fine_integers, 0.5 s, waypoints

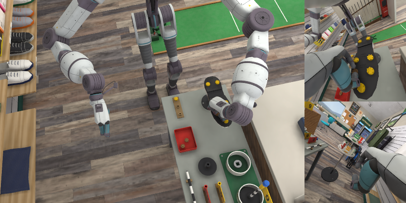R 664 -415 992, 37 -7 -93, 93 -7 37, 13, tips 24 35 134, 26 82 136, 9 54 93. L 698 136 933, -3 -2 -100, 92 38 -4, 7, tips 24 -37 133, 27 -75 136, 9 -54 88. Base. Camera 1260 -233 2255, -48 5 -88, 25 97 -8
66394,-41475,99183,20746,19076,3249,1297,2447,3454,13360,2564,8175,13569,872,5408,9265,69791,13597,93335,-17360,-26012,515,696,2401,-3694,13347,2654,-7452,13570,881,-5408,8814,0,0,0

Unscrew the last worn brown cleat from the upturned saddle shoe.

66389,-41446,99203,20746,19076,3246,1334,2440,3461,13366,2550,8089,13555,873,5406,9245,69938,13485,93172,-8017,-30297,619,0,2798,-6682,11740,3254,-4652,11670,882,-5422,8009,2,-2,-1
